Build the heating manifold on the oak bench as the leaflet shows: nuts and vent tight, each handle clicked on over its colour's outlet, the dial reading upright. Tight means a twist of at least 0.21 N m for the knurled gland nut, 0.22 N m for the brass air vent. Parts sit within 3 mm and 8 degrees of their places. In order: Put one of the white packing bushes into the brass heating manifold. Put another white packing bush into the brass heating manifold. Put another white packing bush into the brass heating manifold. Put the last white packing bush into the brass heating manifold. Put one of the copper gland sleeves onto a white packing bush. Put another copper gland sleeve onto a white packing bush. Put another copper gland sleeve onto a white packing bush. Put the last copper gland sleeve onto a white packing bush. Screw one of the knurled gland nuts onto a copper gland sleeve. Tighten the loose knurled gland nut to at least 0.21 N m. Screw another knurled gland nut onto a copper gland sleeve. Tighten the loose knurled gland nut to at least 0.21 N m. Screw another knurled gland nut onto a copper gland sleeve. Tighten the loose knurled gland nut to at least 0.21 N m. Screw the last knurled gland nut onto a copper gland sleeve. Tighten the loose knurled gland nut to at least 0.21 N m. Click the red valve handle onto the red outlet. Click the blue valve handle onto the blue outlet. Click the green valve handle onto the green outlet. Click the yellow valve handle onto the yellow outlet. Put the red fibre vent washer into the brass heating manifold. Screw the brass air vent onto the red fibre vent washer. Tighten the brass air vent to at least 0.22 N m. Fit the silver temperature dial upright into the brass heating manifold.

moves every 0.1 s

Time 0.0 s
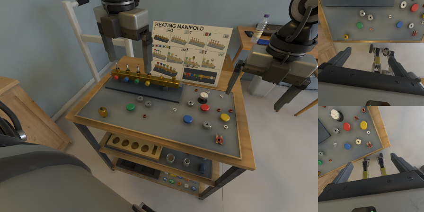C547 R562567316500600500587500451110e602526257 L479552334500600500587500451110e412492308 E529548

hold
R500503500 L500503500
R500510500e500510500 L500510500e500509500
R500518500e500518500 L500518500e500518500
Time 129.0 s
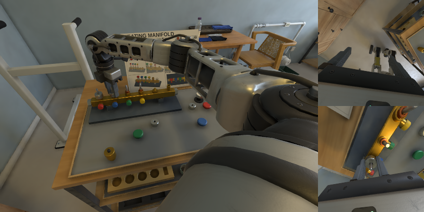C543 R450595367500600500577500436031e518542343 L393554235500600500569500573110e402493164 E453543

R500500500500552500500
R500500500500556500495
R500500500500556500500
R500500500500556500500
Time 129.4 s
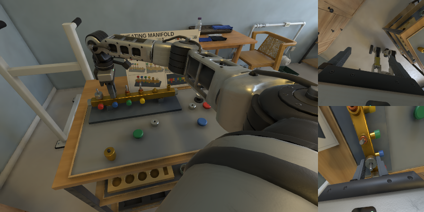C543 R450595367500600500506500400031e517543343 L393554235500600500569500573110e402493164 E453543

R500500500500556500500
R500500500500557500500
R500500500500557500500
R500500500500556500500
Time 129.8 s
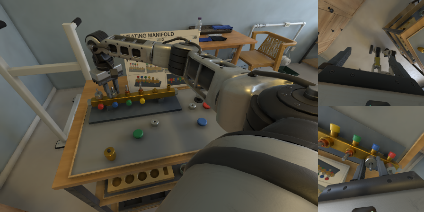C543 R450595367500600500428500431031e517544343 L393554235500600500569500573110e402493164 E453543

R500500500500556500500
R500500500500556500500
R500500500500556500500
R500500500500556500500
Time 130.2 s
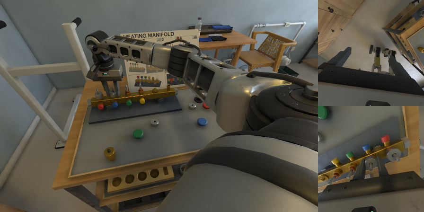C543 R450595367500600500400500509031e517546342 L393554235500600500569500573110e402493164 E453543

R500500500500556500500
R500500500500554500500
R500500500500542500500
R500500500500527500500
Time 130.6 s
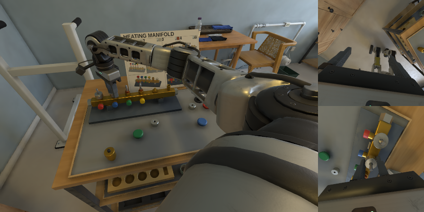C543 R450595367500600500433500575032e517547342 L393554235500600500569500573110e402493164 E453543

R500500500500513500500
hold
R500500500500501500500
hold
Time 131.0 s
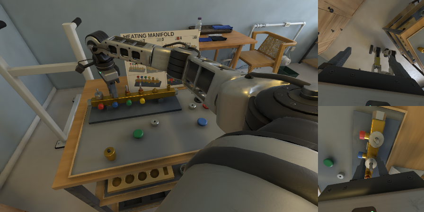C543 R450595367500600500442500582032e517547342 L393554235500600500569500573110e402493164 E453543

R500500500500503500500
R500500500500513500500
R500500500500522500500
R500500500500517500500
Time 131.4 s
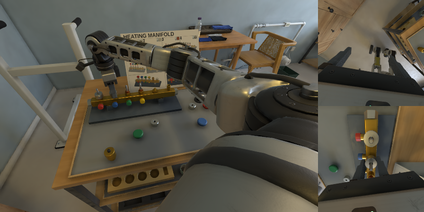C543 R450595367500600500461500592031e517547342 L393554235500600500569500573110e402493164 E453543

hold
R500500500500501500504
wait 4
R500500500500513500500
R500500500500523500500
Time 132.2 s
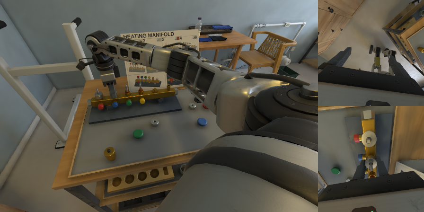C543 R450595367500600500469500595031e517548342 L393554235500600500569500573110e402493164 E453543

R500500500500518500500
R500500500500507500504
hold
hold
hold
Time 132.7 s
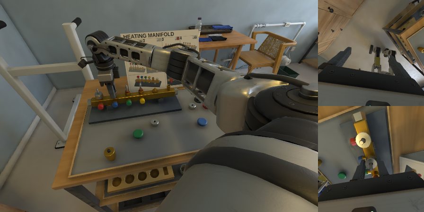C543 R450595367500600500484500599032e517548342 L393554235500600500569500573110e402493164 E453543

hold
R500500500500501500513
hold
hold
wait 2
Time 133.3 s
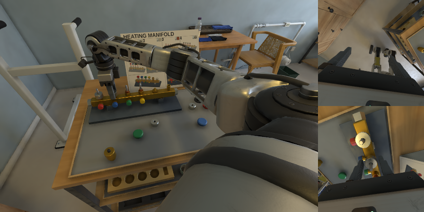C543 R450595367500600500485500599045e517548342 L393554235500600500569500573110e402493164 E453543

hold
R506490501
R512480502
R516474501
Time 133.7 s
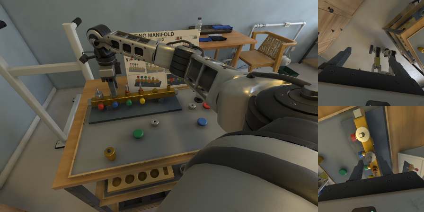C543 R453590368500600500485500599045e519546343 L393554235500600500569500573110e402493164 E453543

R520472498500497500500
R530469492500482500500
R539468485500465500500e540486506
R545475477499454500500e550483503
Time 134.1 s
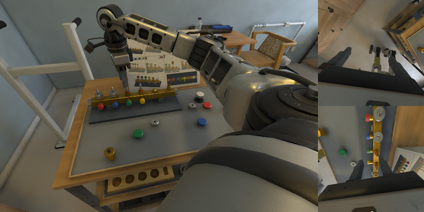C543 R467577363499600501451499587045e532542345 L393554235500600500569500573110e402493164 E453543

R547487471499450499500e553485499
R547504468499449499500e553495494
R543518468499449499500e550502490
R536533472499449500500e542504488
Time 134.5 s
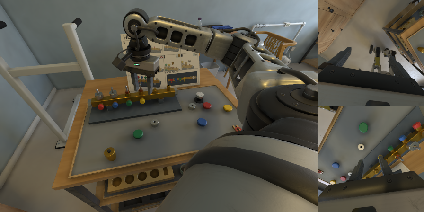C543 R487580350500600501404499527045e555539343 L393554235500600500569500573110e402493164 E453543

R528545477499449500500
R519552485500449499500
R511553491500450500500
R505544495499457500500
